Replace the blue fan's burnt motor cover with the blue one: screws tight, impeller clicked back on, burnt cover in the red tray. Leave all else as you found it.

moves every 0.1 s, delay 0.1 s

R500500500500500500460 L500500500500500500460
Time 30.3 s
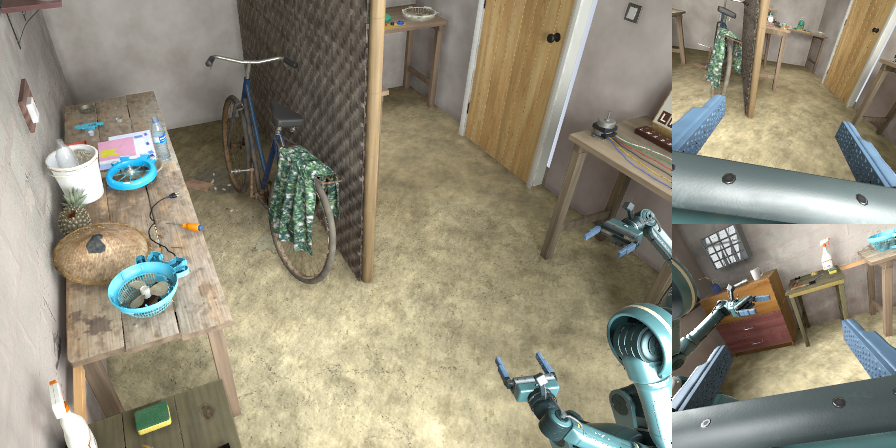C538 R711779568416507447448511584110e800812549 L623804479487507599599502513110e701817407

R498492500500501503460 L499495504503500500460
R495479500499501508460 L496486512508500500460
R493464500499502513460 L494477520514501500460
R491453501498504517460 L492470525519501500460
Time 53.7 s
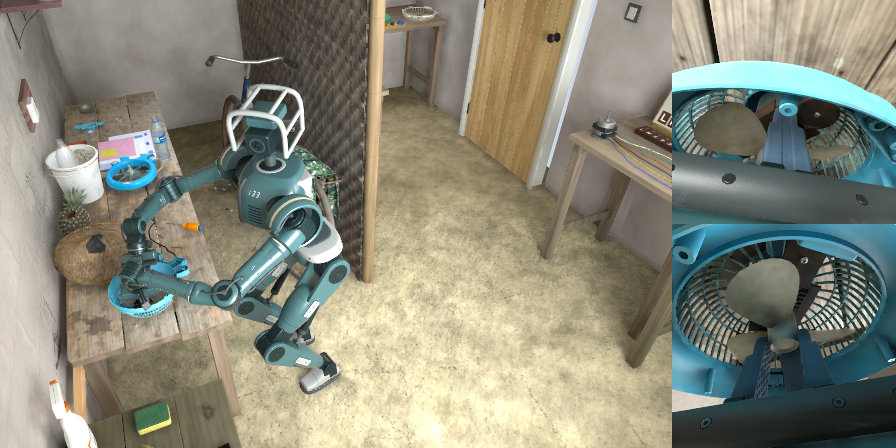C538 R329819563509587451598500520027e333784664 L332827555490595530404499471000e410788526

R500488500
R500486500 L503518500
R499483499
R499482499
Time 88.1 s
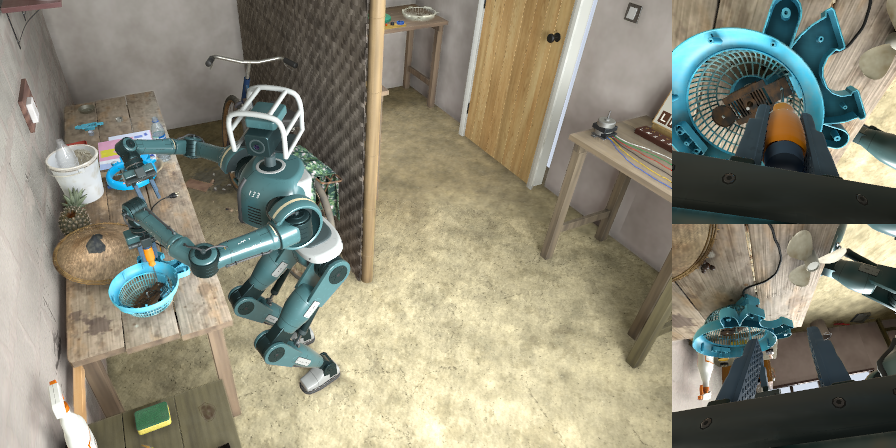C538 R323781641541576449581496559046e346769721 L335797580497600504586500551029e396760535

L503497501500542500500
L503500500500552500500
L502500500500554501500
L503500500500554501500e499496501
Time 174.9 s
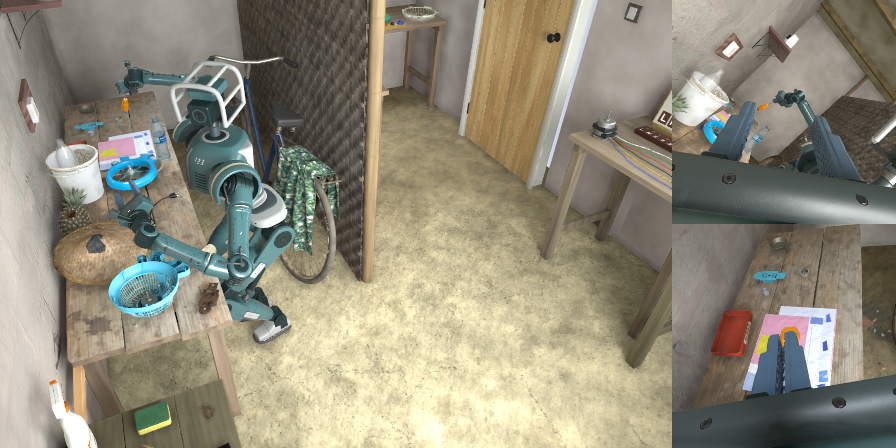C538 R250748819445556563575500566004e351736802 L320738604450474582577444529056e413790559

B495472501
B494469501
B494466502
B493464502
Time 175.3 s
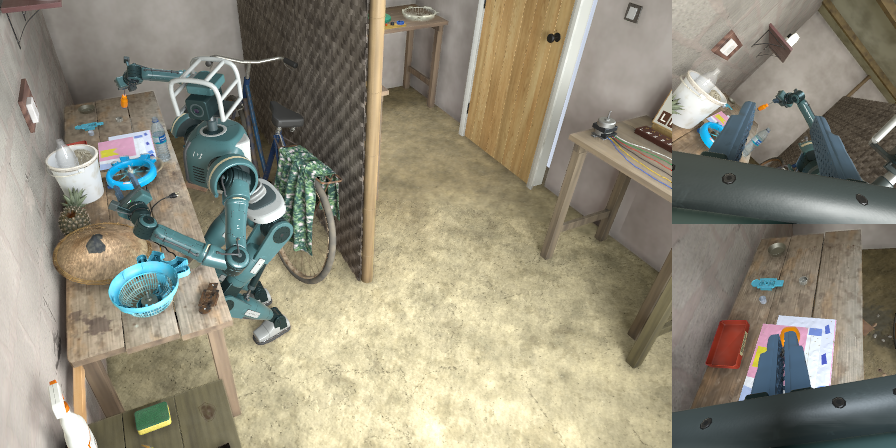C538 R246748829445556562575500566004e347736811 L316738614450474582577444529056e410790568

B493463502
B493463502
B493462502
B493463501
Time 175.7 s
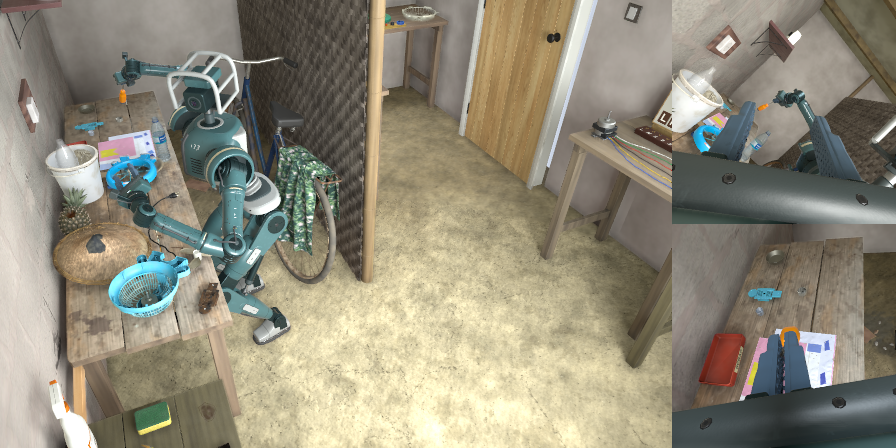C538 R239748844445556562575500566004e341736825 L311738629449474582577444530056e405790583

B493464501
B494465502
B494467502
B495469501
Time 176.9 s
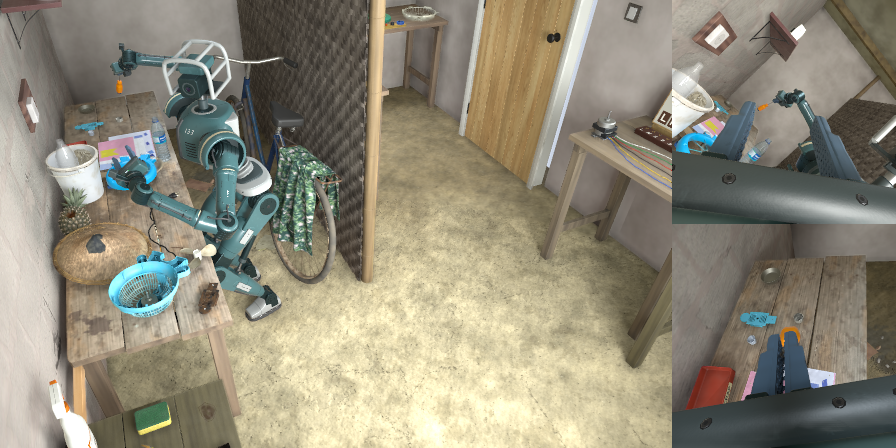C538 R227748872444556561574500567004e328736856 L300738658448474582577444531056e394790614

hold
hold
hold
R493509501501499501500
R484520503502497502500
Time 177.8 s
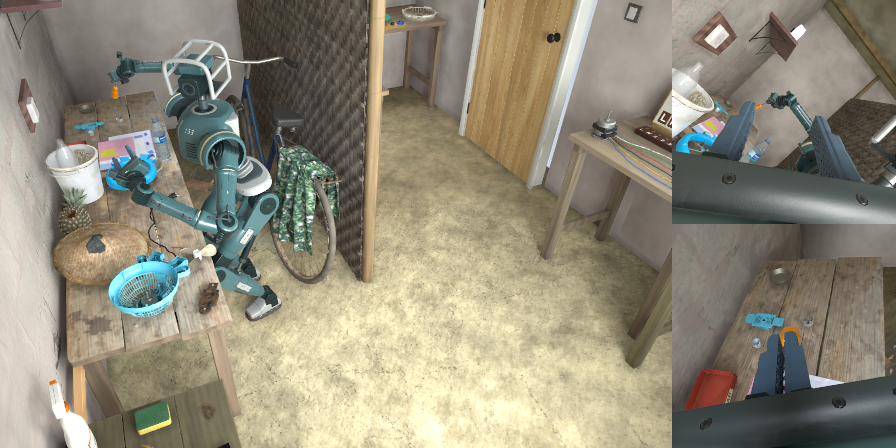C538 R216762874438550560570500571004e322740857 L300738658448474582577444531056e394790614

R471538505503495504500e481513501
R471538505503496504500e478515500
R471538505503496505500
R471538505504495505500
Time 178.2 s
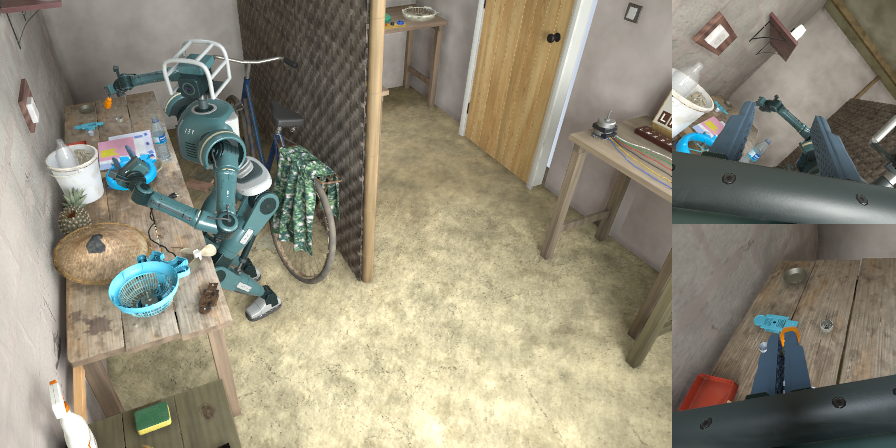C538 R205776876432545558566501576004e316744857 L300738658448474582577444531056e394790614

R471537505504495504500
R472536505503496504500
R475532504503497503500
R481524503502497503500
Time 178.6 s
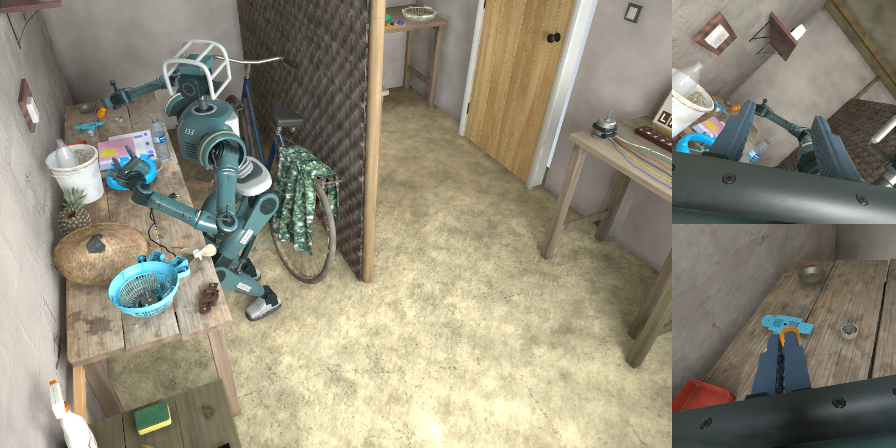C538 R193792878426537555560500580004e305749856 L300738658448474582577444531056e394790614

R490513502
hold
hold
hold
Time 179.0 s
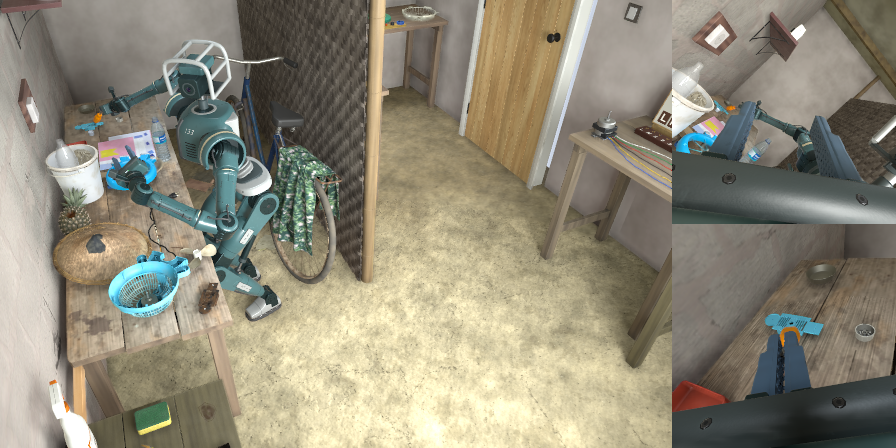C538 R188799879423535554558500582004e299752854 L300738658448474582577444531056e394790614

R493502505
R485504510
R477506515501500500500
R473506518
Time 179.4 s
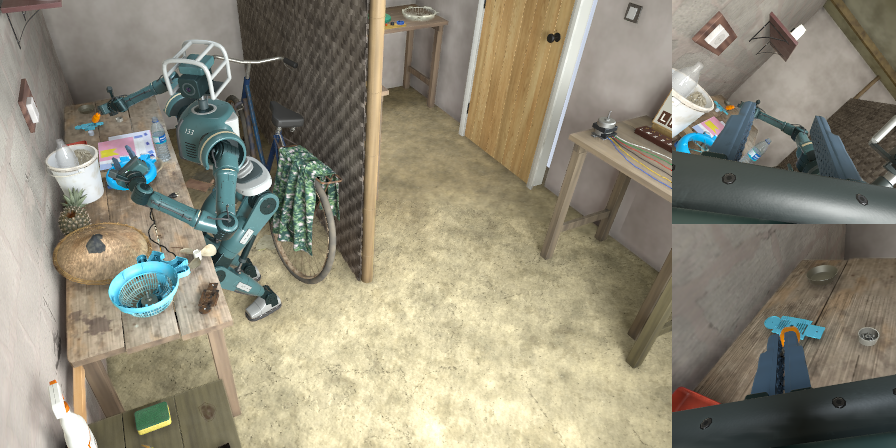C538 R183800882423535554558500582004e296753853 L300738658448474582577444531056e394790614

R472507518
R473508518
R477510515
R483512512
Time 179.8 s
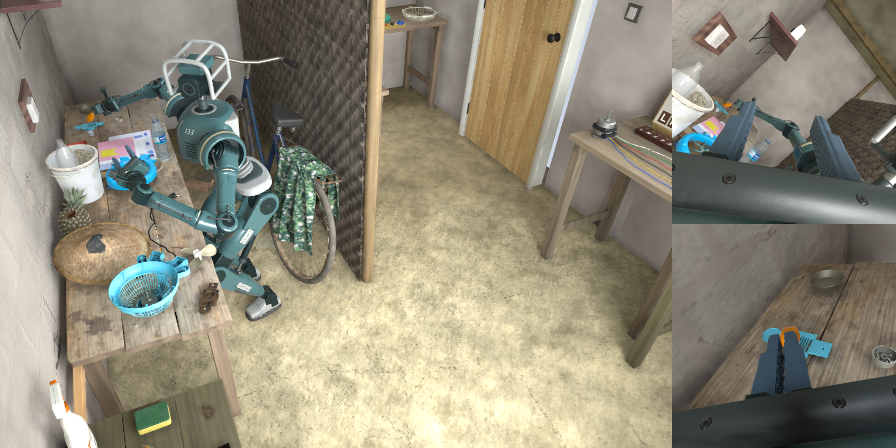C538 R172804890423534554558500582004e285758847 L300738658448474582577444531056e394790614

R489511508
R494508505
R497504502
hold
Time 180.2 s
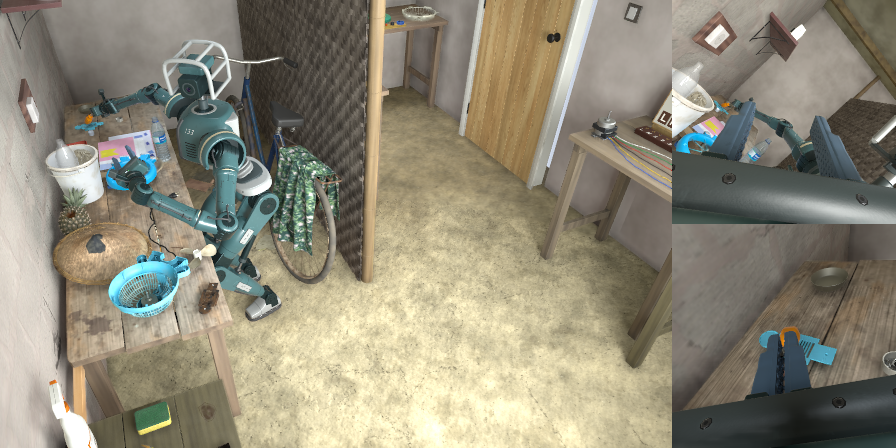C538 R168808893423534554558500582004e277763841 L300738658448474582577444531056e394790614

R500500500
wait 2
R500500500
R500501500
R500502500
R500502500
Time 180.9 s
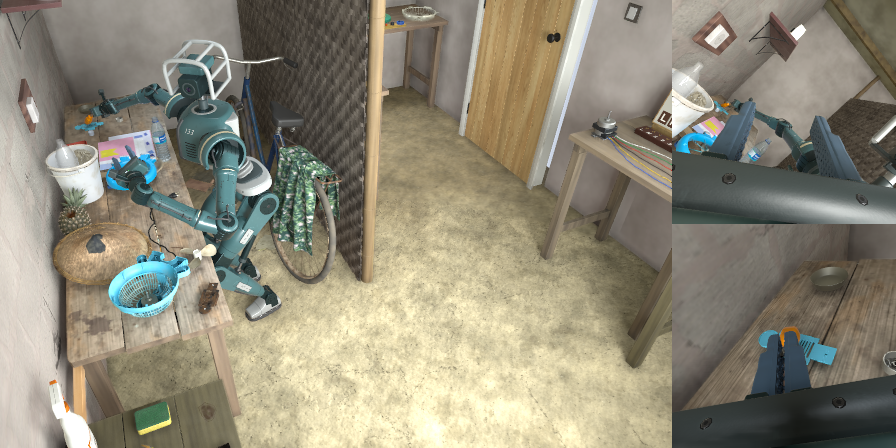C538 R167808894423534554558500582004e276763841 L300738658448474582577444531056e394790614

R500503500
R500500500
hold
hold
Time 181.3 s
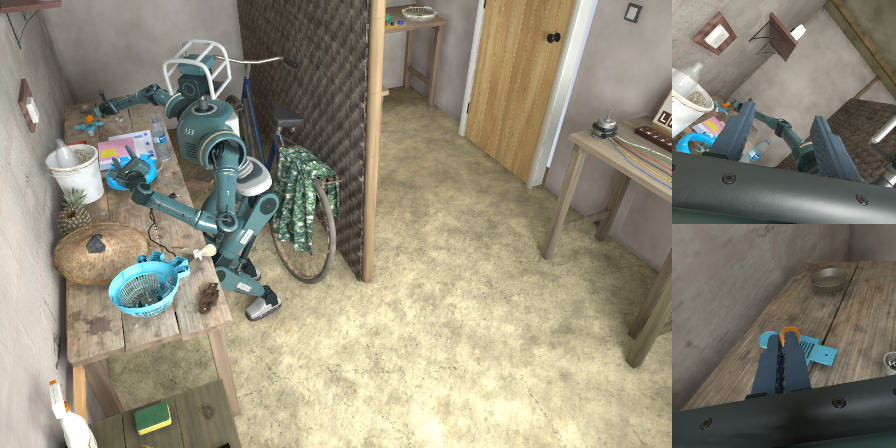C538 R167808894423533555558499582004e276764841 L300738658448474582577444531056e394790614

hold
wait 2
R501501499
hold
R503501498
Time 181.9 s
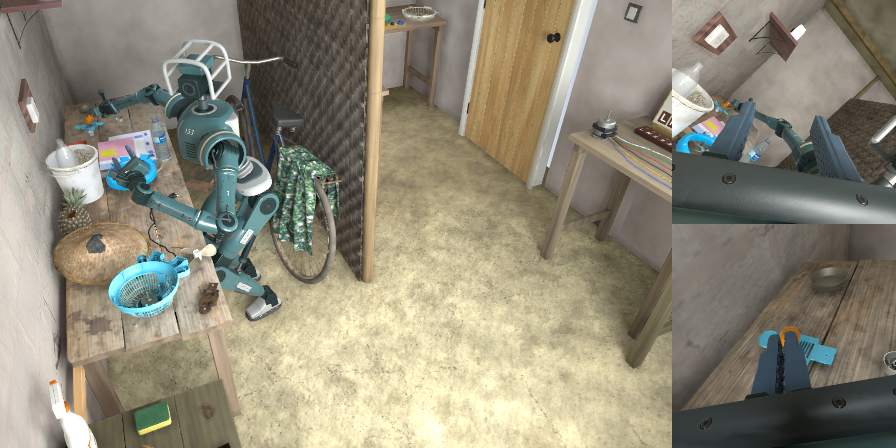C538 R168808894423534554558500582004e276763841 L300738658448474582577444531056e394790614

R505501497
R506501496
R506501496
R506501496
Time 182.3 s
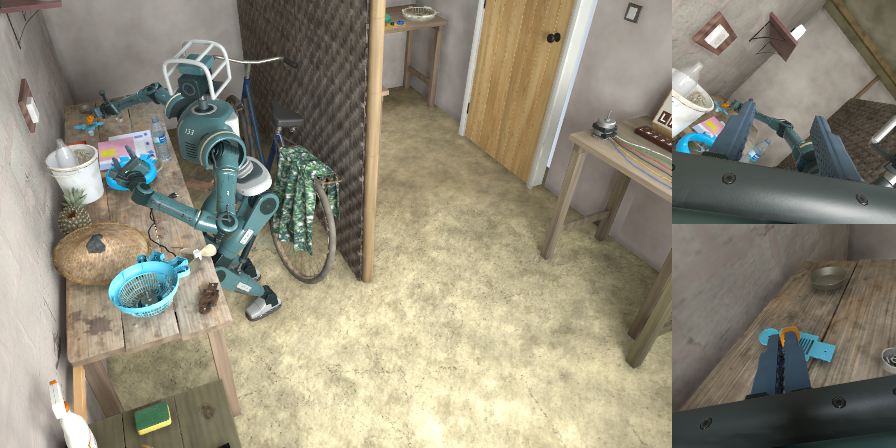C538 R169808892423533555558500582004e278762843 L300738658448474582577444531056e394790614

R506501496
R506500496
R505501496
R505501497
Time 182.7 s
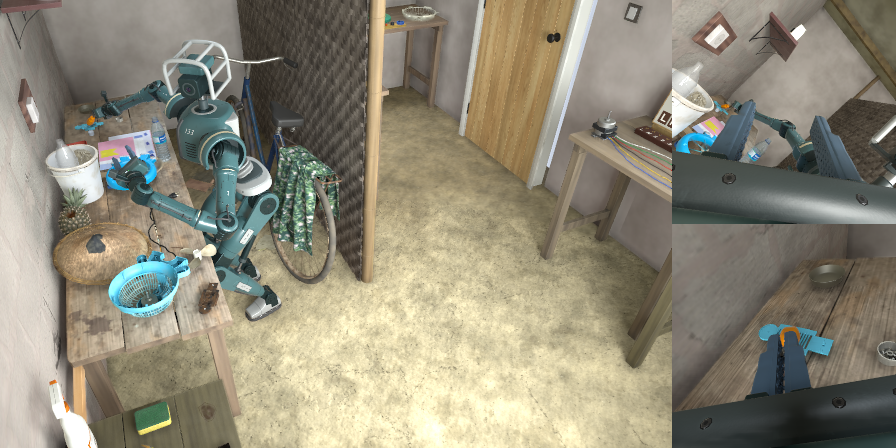C538 R172809890423533555558499582004e281760845 L300738658448474582577444531056e394790614

R504501497
hold
hold
hold
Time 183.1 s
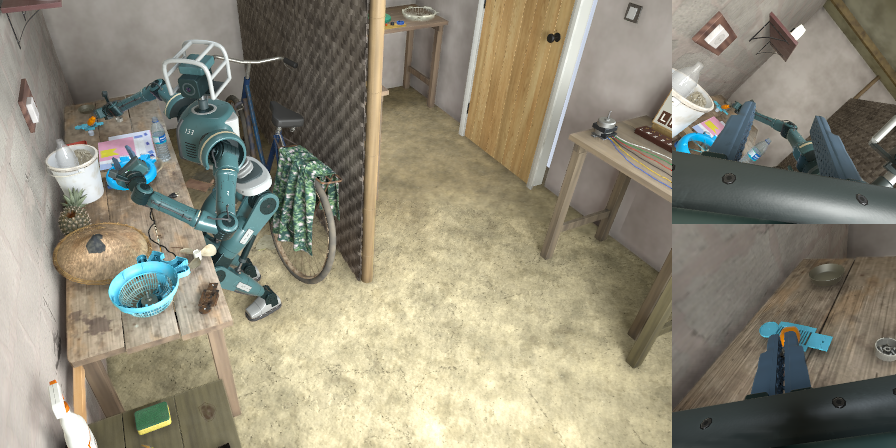C538 R173809889423533555558500582004e282759846 L300738658448474582577444531056e394790614

R499500501500500500500
R498498502
R497497506500501501500
R496496510501501502500
R496499512501501502500
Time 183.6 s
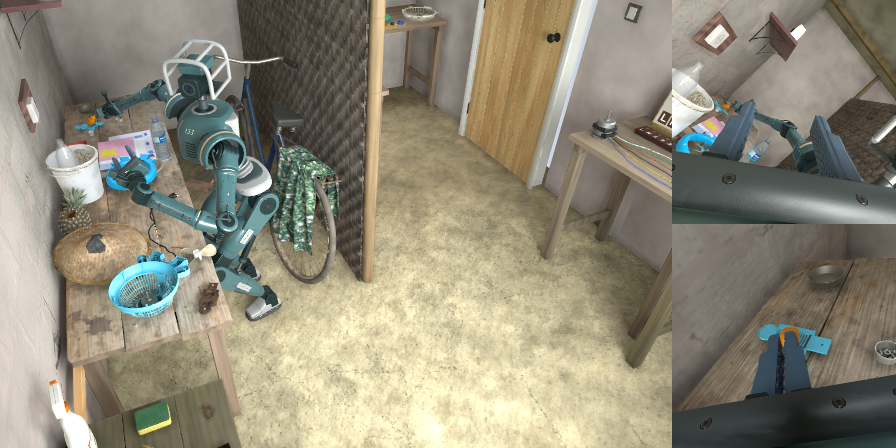C538 R172808891423533555558500581004e282760845 L300738658448474582577444531056e394790614

R496501513501502501500
R497501514501502501500
R497501514
R498501514501501501500
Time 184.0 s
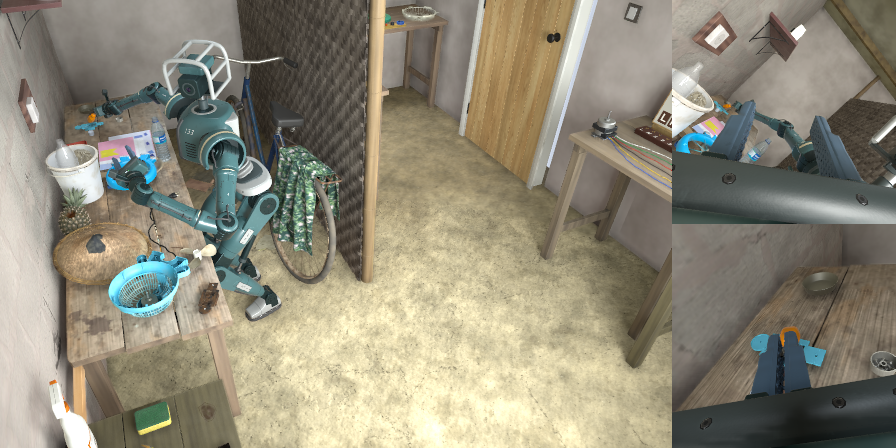C538 R171808897424531557560500580004e279762843 L300738658448474582577444531056e394790614

R498501512501502501500
R498502508
R499503504
hold
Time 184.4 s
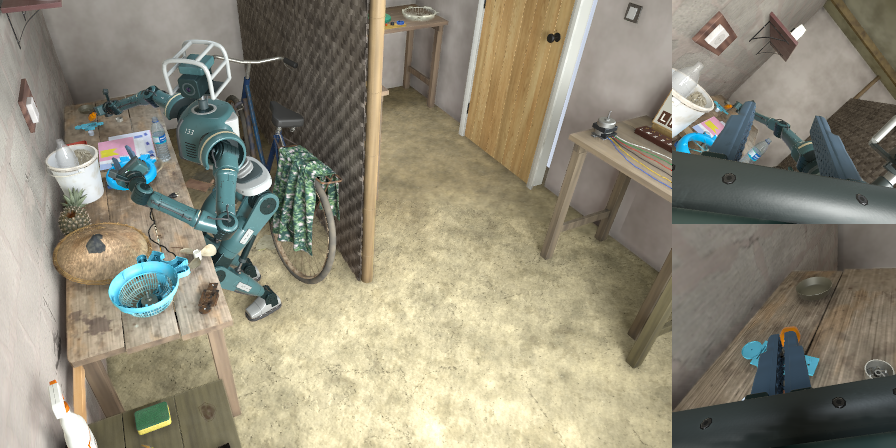C538 R170809901425530559561500579004e275765840 L300738658448474582577444531056e394790614

R500500500500500501500
hold
hold
hold
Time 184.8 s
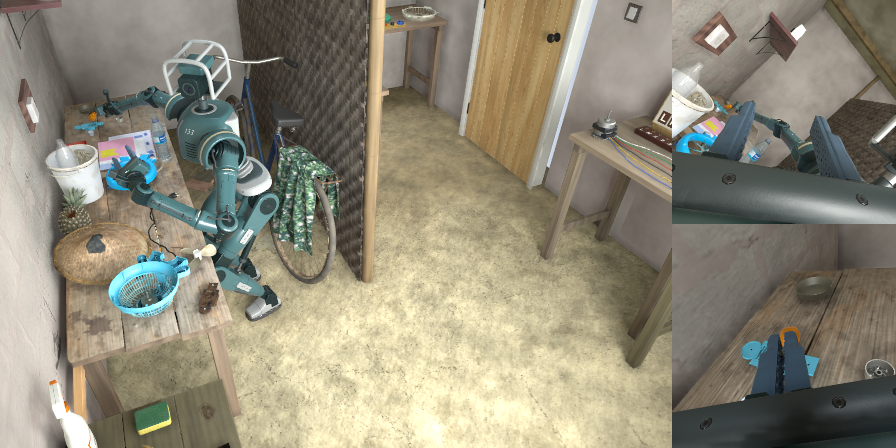C538 R170809901424529559561500579004e275766839 L300738658448474582577444531056e394790614

hold
R500501500
R500502500
R500502500
R500502500
R500502500
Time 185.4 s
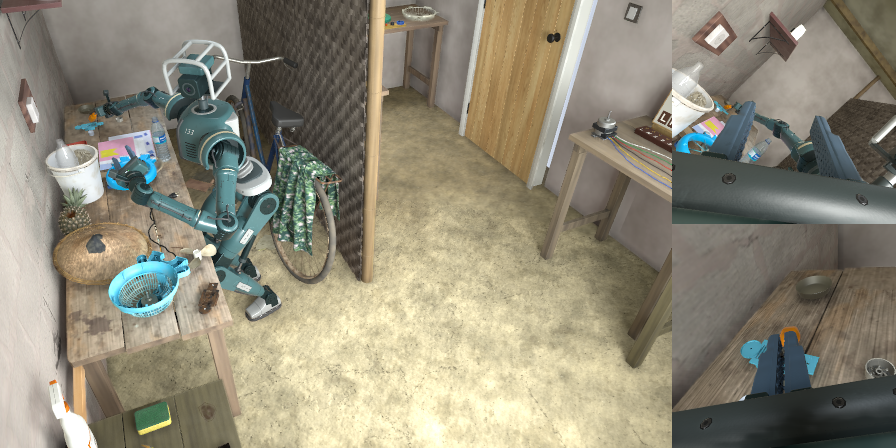C538 R170810901424529559561500579004e275767839 L300738658448474582577444531056e394790614

R500503500
R500502500
R500502500
hold
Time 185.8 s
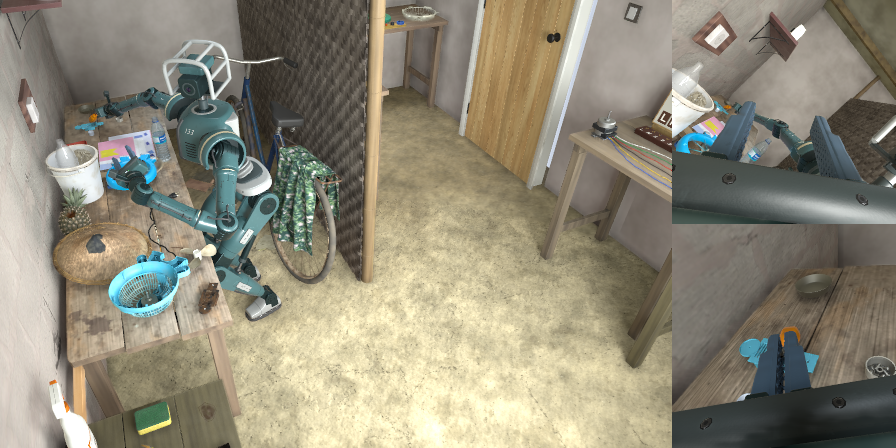C538 R170811901424529559561500579004e274767838 L300738658448474582577444531056e394790614

hold
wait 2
R500501500
hold
R500501499
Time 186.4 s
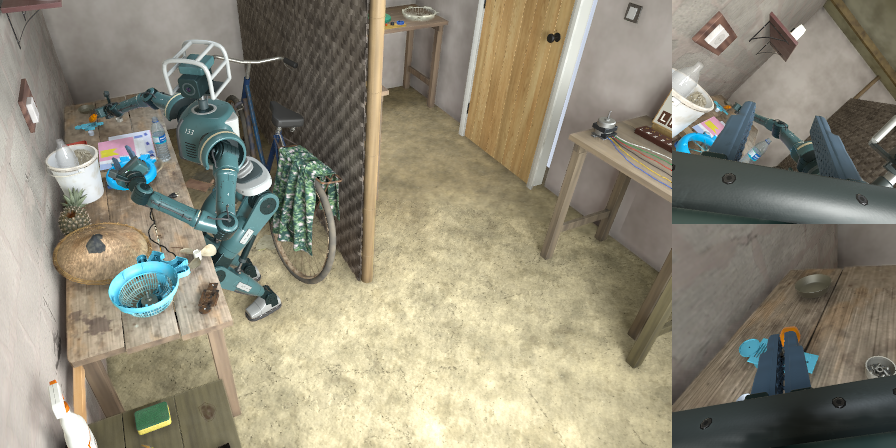C538 R170811901424529559561500579004e274768838 L300738658448474582577444531056e394790614

hold
hold
hold
R501501498
R503501495
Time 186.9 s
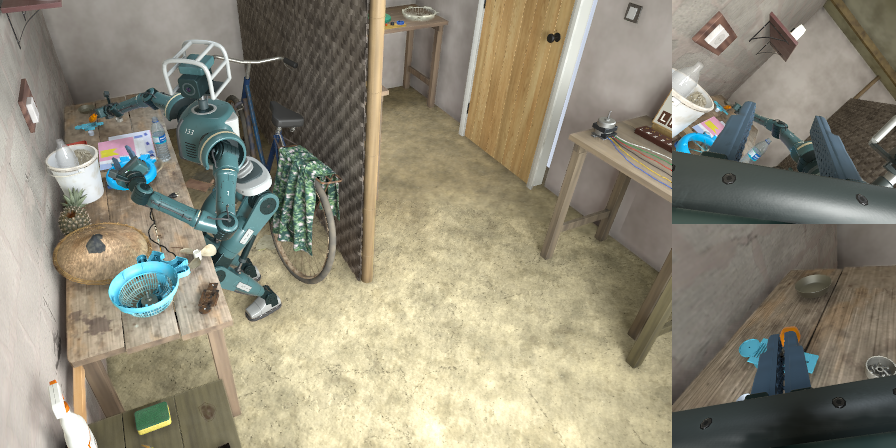C538 R170811901424528559561500579004e274768838 L300738658448474582577444531056e394790614

R504501493
R504501492499498499500
R504502491
R504503490
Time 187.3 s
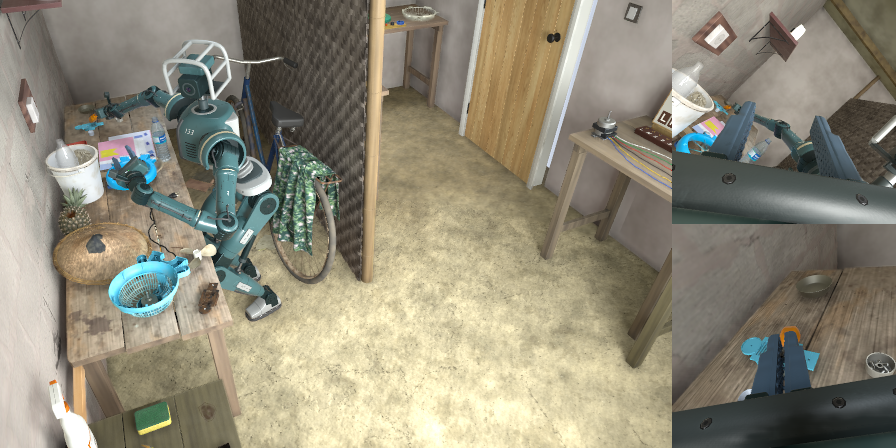C538 R171811899424527559561500579004e276765841 L300738658448474582577444531056e394790614

R504502492
R503502494
R502501497
R501502498499499499500
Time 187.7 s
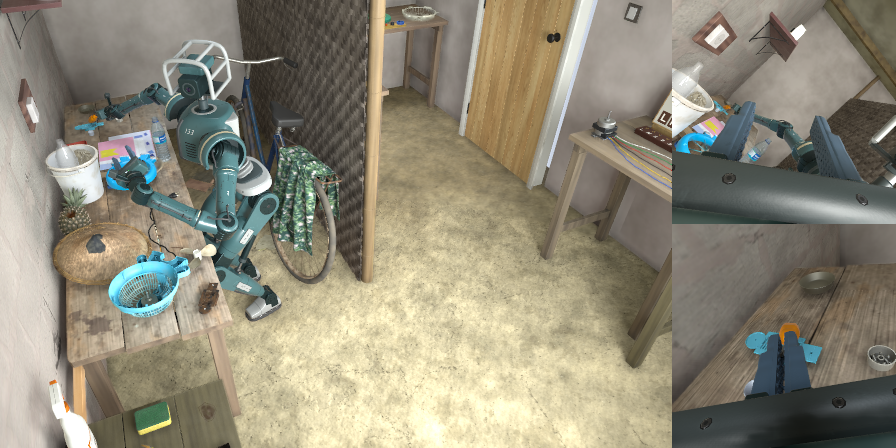C538 R173811896424528558561500580004e279763843 L300738658448474582577444531056e394790614

hold
hold
R500497501
R501493502499500498500
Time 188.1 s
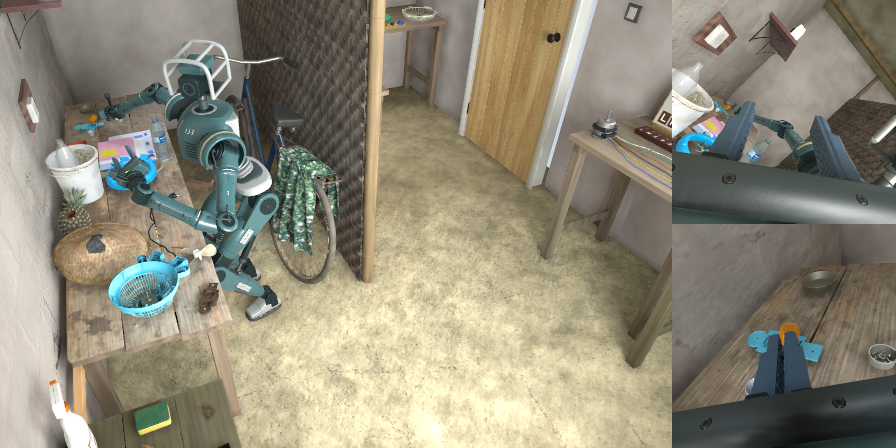C538 R173811895423528558560500580004e279763843 L300738658448474582577444531056e394790614

R502489508497501496500
R504486515496502494500
R505486519495503493500
R506488520494503492500
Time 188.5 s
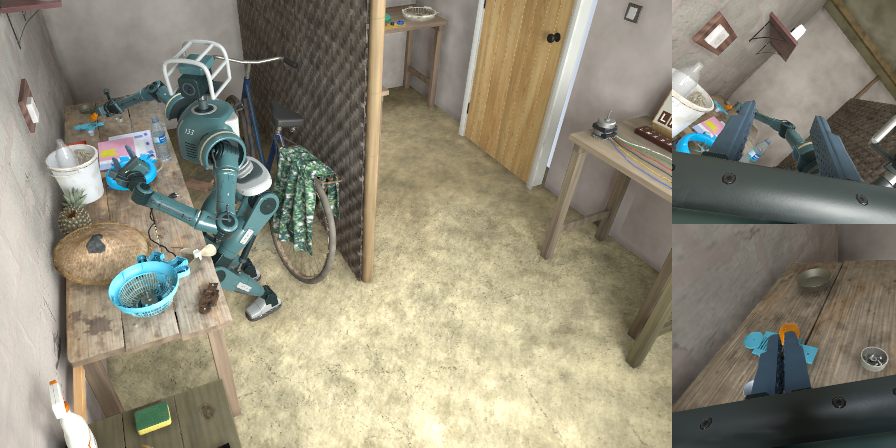C538 R174808898426535557561500579004e281761844 L300738658448474582577444531056e394790614

R505494518495502493500
R503501513496501495500
R501507506498501497500
R500510501
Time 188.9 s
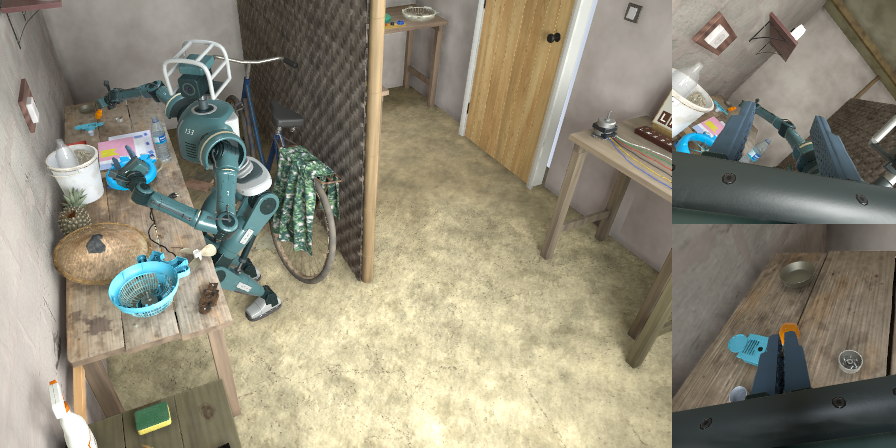C538 R176805906432547556564500577004e279761843 L300738658448474582577444531056e394790614

R501510499
R501508498500500499500
R502504494499499499500
R503501491499499499500
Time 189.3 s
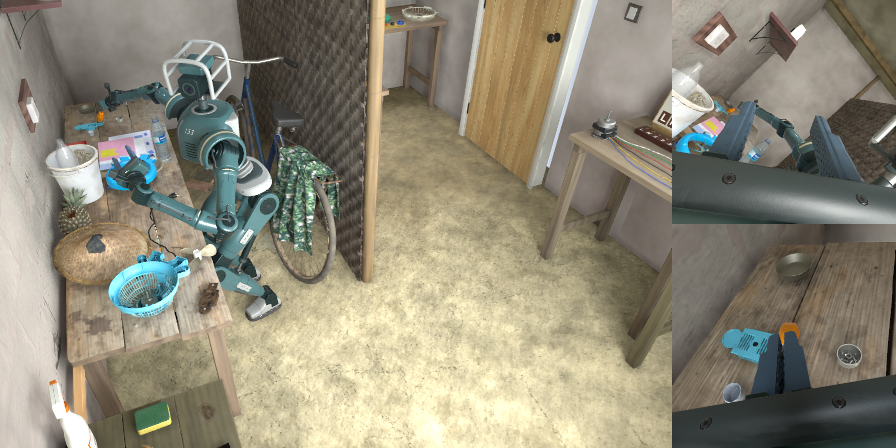C538 R176809906433548556564500577004e278762842 L300738658448474582577444531056e394790614

R503498491499499499500
R503498490499499498500
R503498490499499498500
R503498491498499499500
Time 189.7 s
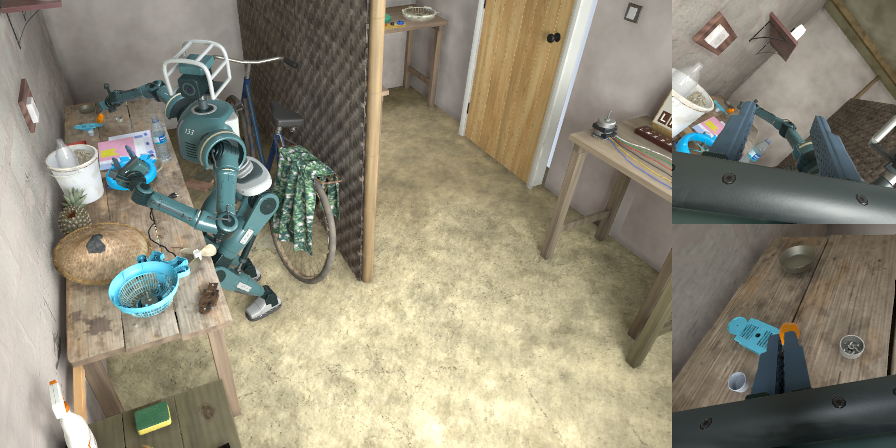C538 R177809902433550555563500578004e281760845 L300738658448474582577444531056e394790614

R503498492499499499500
R503498494
R501499496
R500500499499500500500
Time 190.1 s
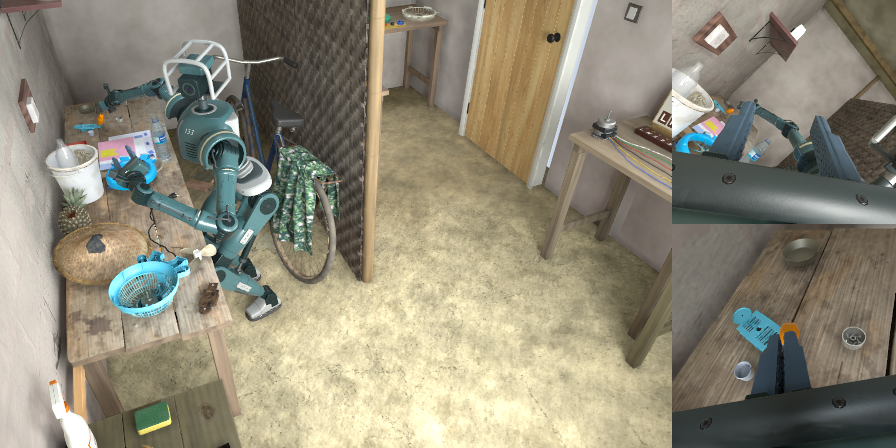C538 R179808898433552553562500578004e284758847 L300738658448474582577444531056e394790614

hold
hold
R499495501
R499490502
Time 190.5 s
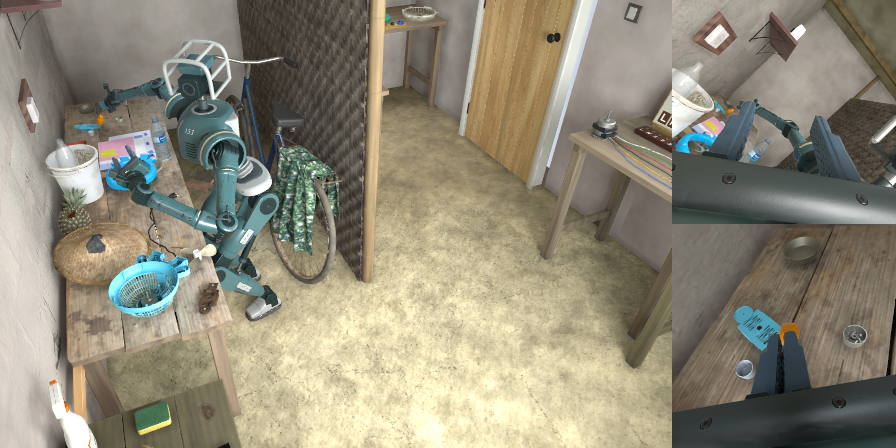C538 R179808898434553553562500578004e284758847 L300738658448474582577444531056e394790614

R499484502
R496482500501499501500
R489487492502498502500
R481493482503496504500
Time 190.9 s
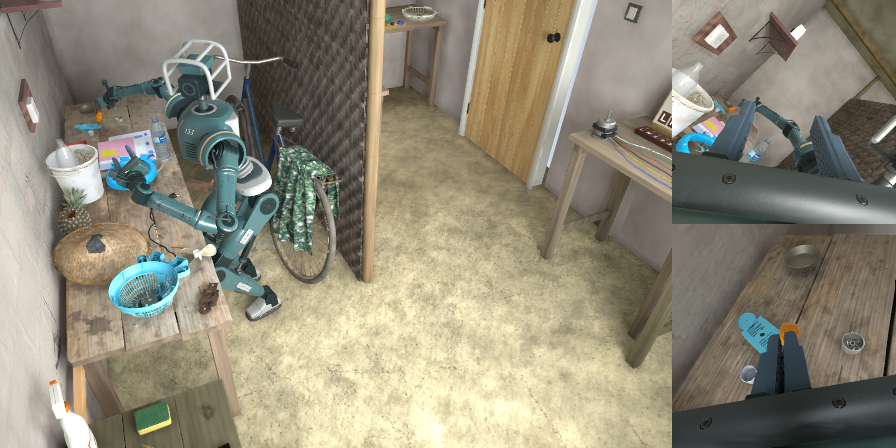C538 R178803898433553553562500579004e284757847 L300738658448474582577444531056e394790614

R476498476503495505500
R476501474503495505500
R476502474504495505500
R477502475503495505500
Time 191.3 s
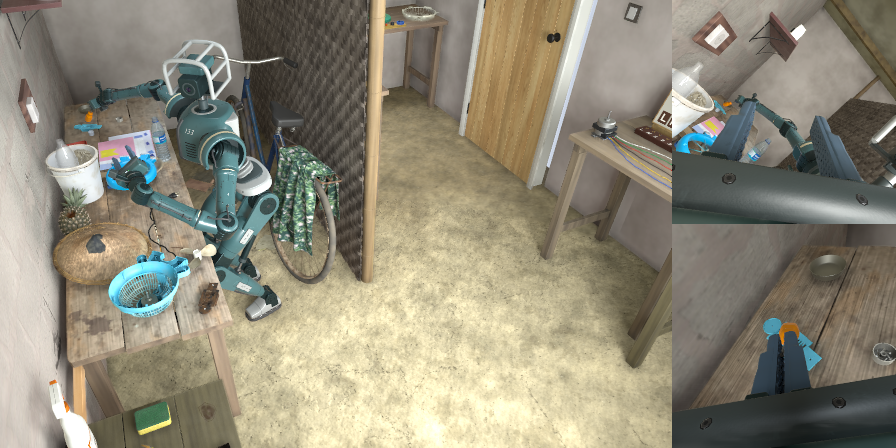C538 R169801889427546550557500582004e280760844 L300738658448474582577444531056e394790614

R480502479503496505500
R485502483502496504500
R492501491501498502500
R497500497
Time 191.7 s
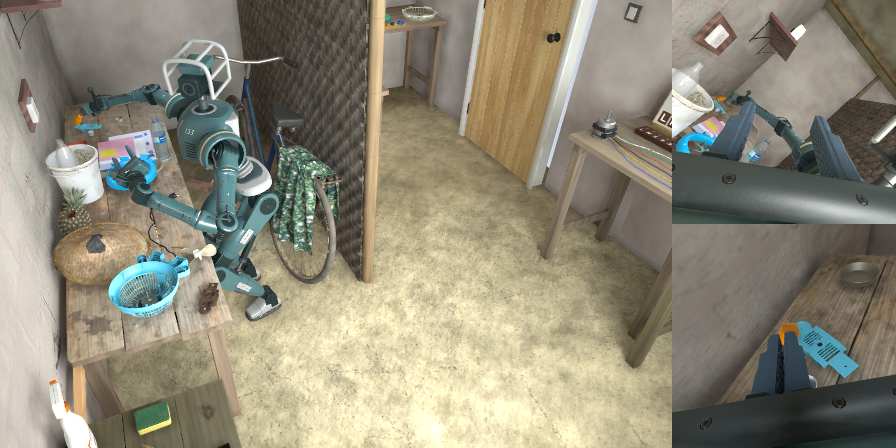C538 R160802880421539547551500586004e275763840 L300738658448474582577444531056e394790614

hold
hold
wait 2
R500499501
hold
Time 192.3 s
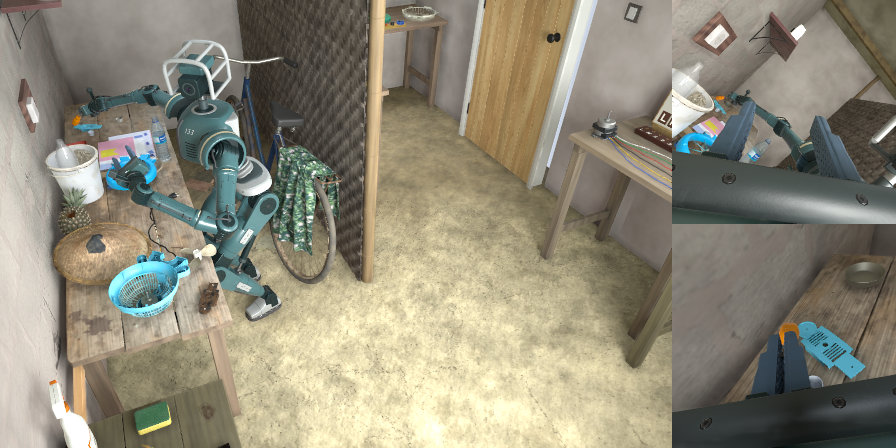C538 R159802880421539547551500586004e274763839 L300738658448474582577444531056e394790614

R500499501
hold
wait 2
Re499496500
hold
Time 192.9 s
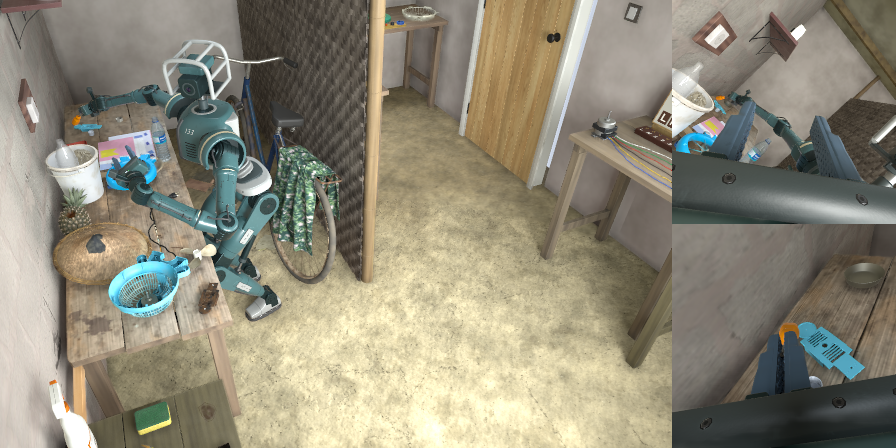C538 R159802880421539547551500586004e274763839 L300738658448474582577444531056e394790614

hold
Re500495500
Re499496500
Re498492499
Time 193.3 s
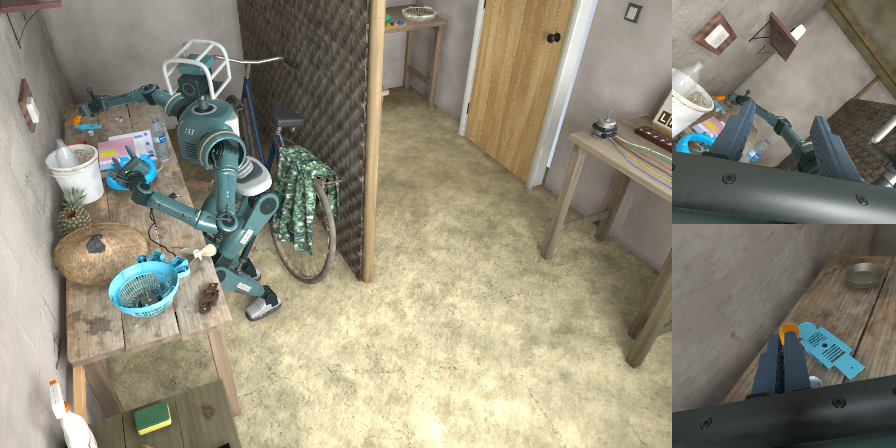C538 R159802880421539547551500586004e274762839 L300738658448474582577444531056e394790614

hold
Re498494499 Le500500499
hold
Re499494499
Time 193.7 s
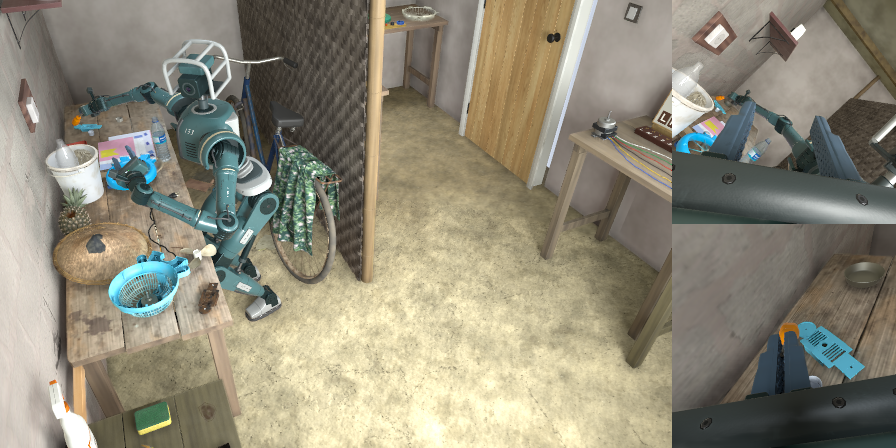C538 R159802880420539547551500586004e273759838 L300738658448474582577444531056e394790614

hold
hold
hold
hold
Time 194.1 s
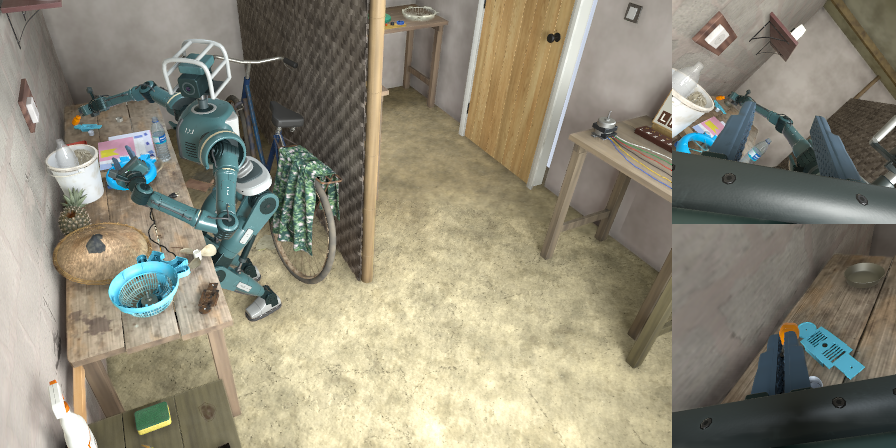C538 R159802880421539547551500586004e273758838 L300738658448474582577444531056e395789614

R499503500
R497507501
R494511501501499501500
R494513501
R496512500
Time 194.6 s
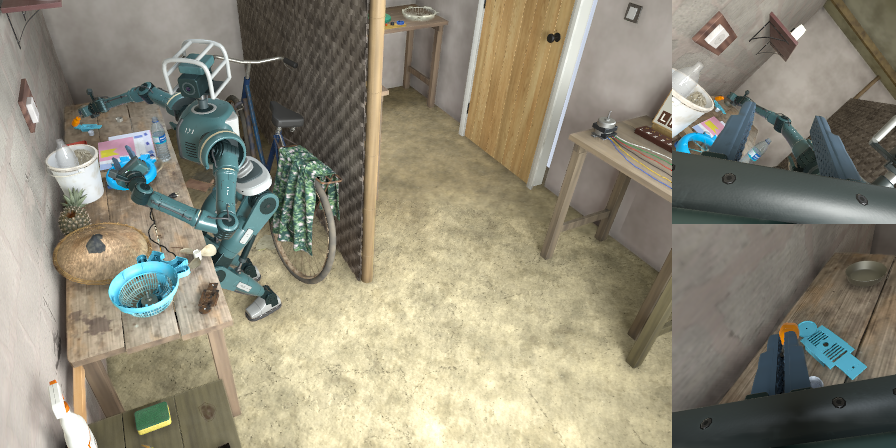C538 R157805880420538546550500587004e269761834 L300738658448474582577444531056e394789614

R499511500
R500510500
R500510501
R502507503501501501500
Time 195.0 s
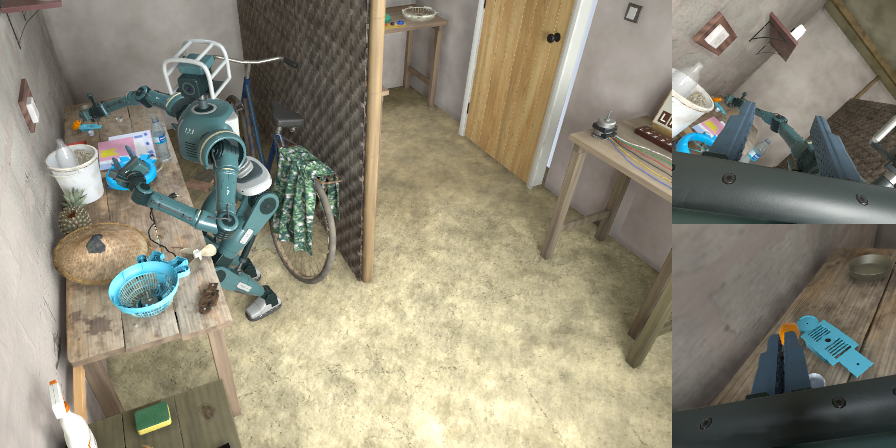C538 R157810880420538546550500587004e267763832 L300738658448474582577444531056e394789614

R503504506
R505502509501502502500
R505501509501502502500
R505501510
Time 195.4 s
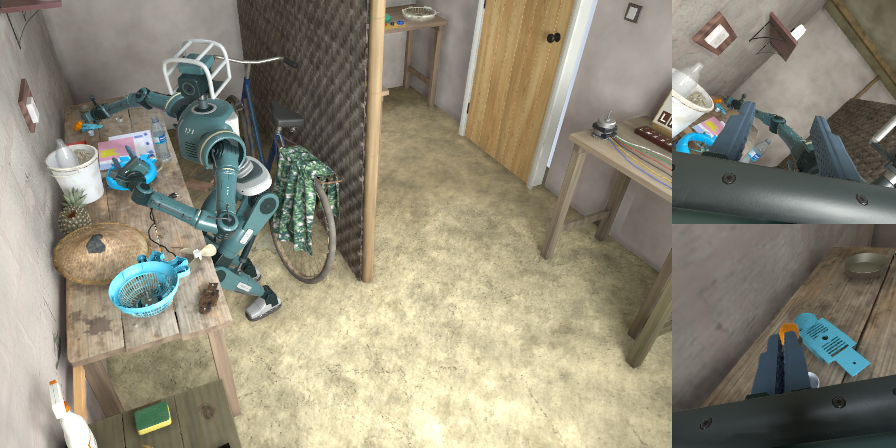C538 R158812883420536548552500586004e268765832 L300738658448474582577444531056e394789614

R505500510500501501500
R506500509500502500500
R506499508500502499500
R506497509499502498500
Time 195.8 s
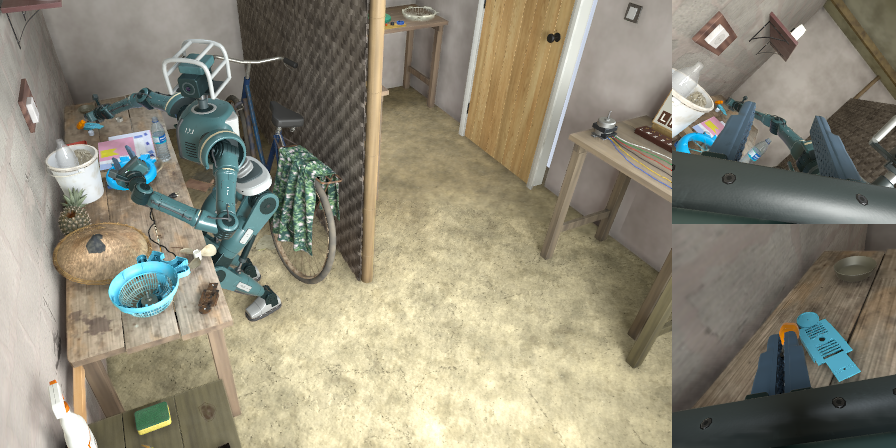C538 R160813886421535550553500585004e269765833 L300738658448474582577444531056e394789614

R505496508499501498500
R504497506499501498500
R503498504498501498500
R502498503
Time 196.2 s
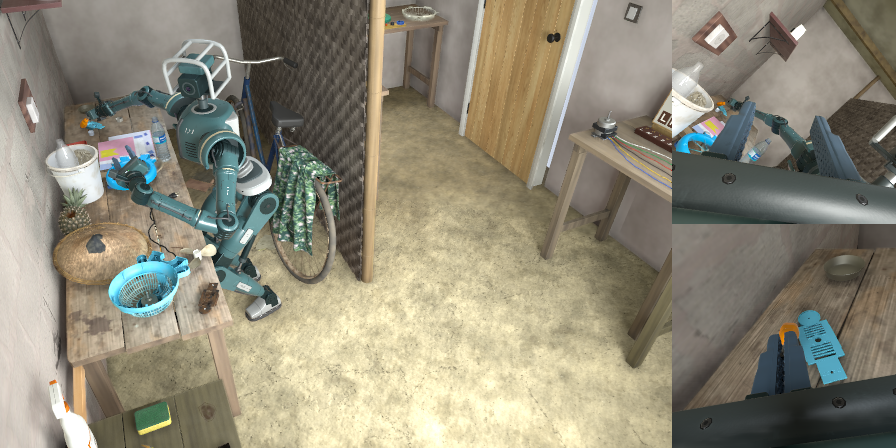C538 R163812890423538551555500583004e270763835 L300738658448474582577444531056e394789614

hold
hold
hold
R501500502
R503500505500501500500
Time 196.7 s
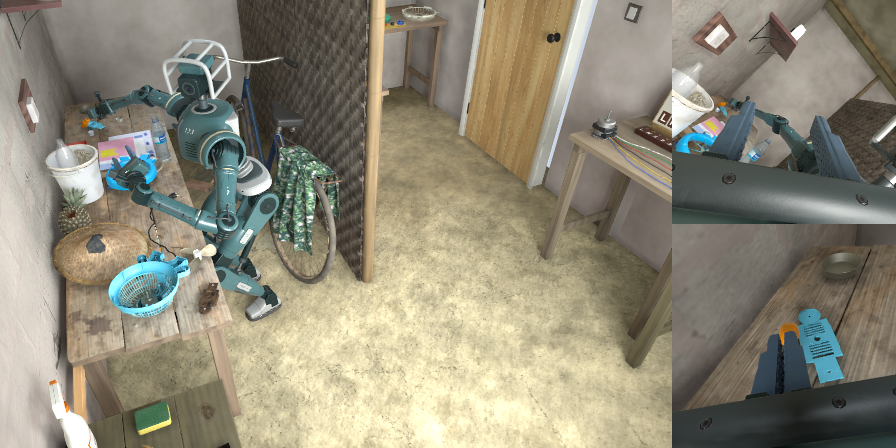C538 R163811890424540551555500583004e270763835 L300738658448474582577444531056e394789614

R505499509500502499500
R506498510500502499500
R507498510500502499500
R508498509499502498500
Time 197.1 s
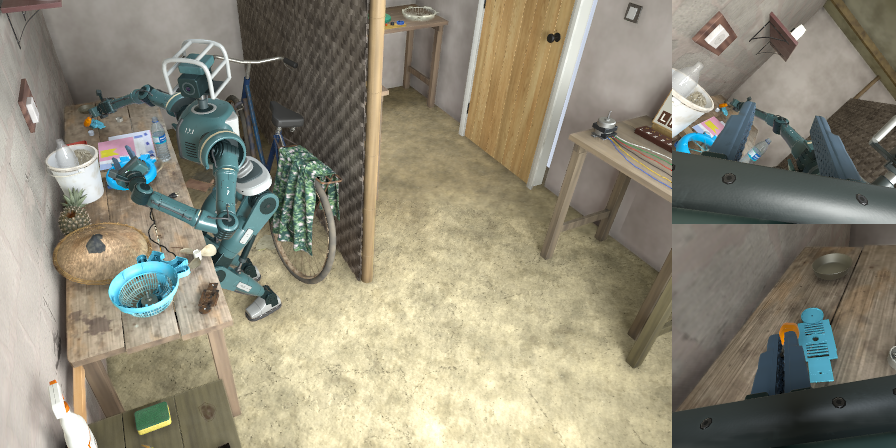C538 R166811894425541553558500582004e271762836 L300738658448474582577444531056e394789614

R507496508498502497500
R508495508498501497500
R508495507497501496500
R508495506497501496500
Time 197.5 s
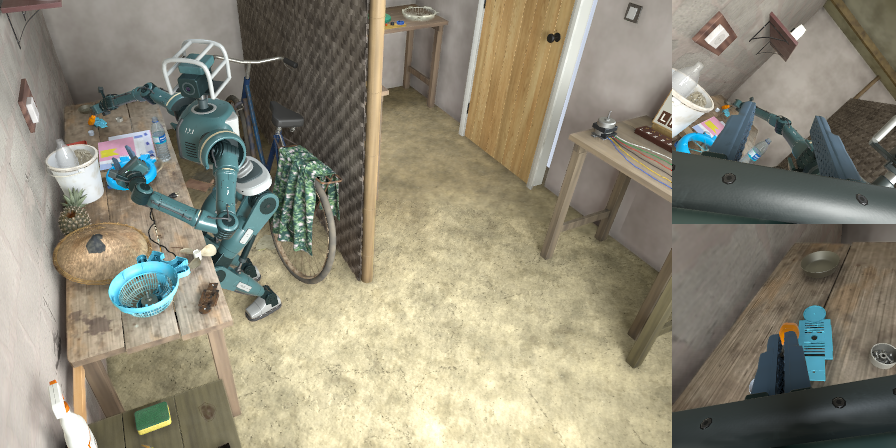C538 R169810897429546553559499580004e273761838 L300738658448474582577444531056e394789614

R506496505497501496500
R505497504498501497500
hold
hold
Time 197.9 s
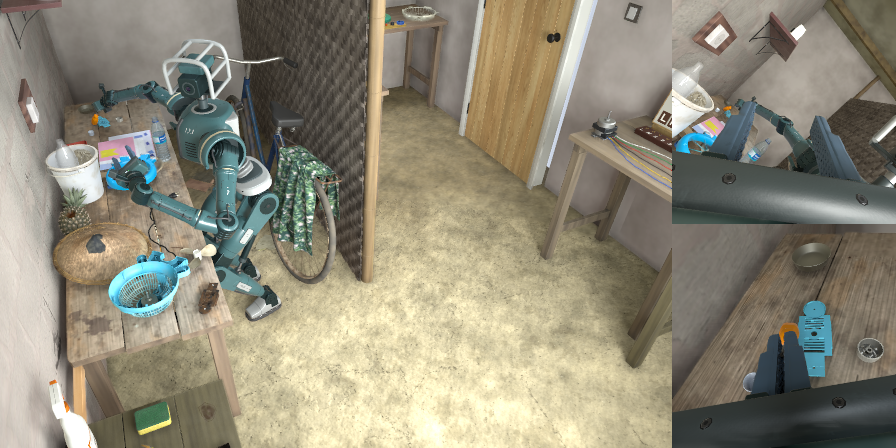C538 R172808899432552552561500579004e275759840 L300738658448474582577444531056e394789614

R500500500500500500500
hold
R500499500
hold
R499502502502500503500
R498504504504501505500
